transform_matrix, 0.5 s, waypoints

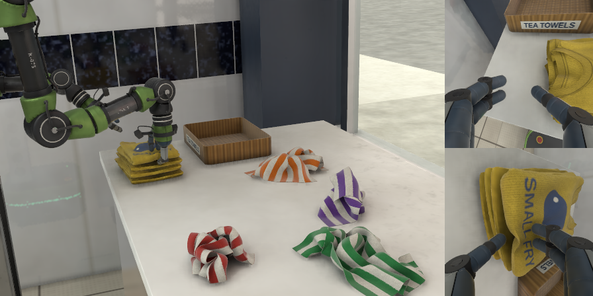R 428 -30 89, -7 61 -79, -9 79 61, 36, tips 0 -27 146, 12 26 147, -12 26 147. L 331 211 136, 66 29 -69, 17 -96 -24, 35, tips 0 26 145, 12 -26 147, -12 -26 147. Base. Camera 132 -1733 644, 27 91 -30, 95 -30 -5
right matrix: -0.994 -0.091 -0.066 0.428 -0.112 0.785 0.609 -0.030 -0.003 0.613 -0.790 0.089; gripper: 0.036; thumb: 0.000 -0.027 0.146; index: 0.012 0.026 0.147; middle: -0.012 0.026 0.147
left matrix: 0.731 0.167 0.662 0.331 -0.044 -0.956 0.289 0.211 0.681 -0.241 -0.692 0.136; gripper: 0.035; thumb: 0.000 0.026 0.145; index: 0.012 -0.026 0.147; middle: -0.012 -0.026 0.147
base: 0.000 0.000 0.000

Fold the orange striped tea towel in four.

right matrix: -0.994 -0.087 -0.070 0.430 -0.111 0.783 0.612 -0.049 0.001 0.616 -0.788 0.094; gripper: 0.035; thumb: 0.000 -0.028 0.146
left matrix: 0.730 0.166 0.663 0.332 -0.042 -0.957 0.286 0.211 0.682 -0.236 -0.692 0.135; thumb: 0.000 0.027 0.145
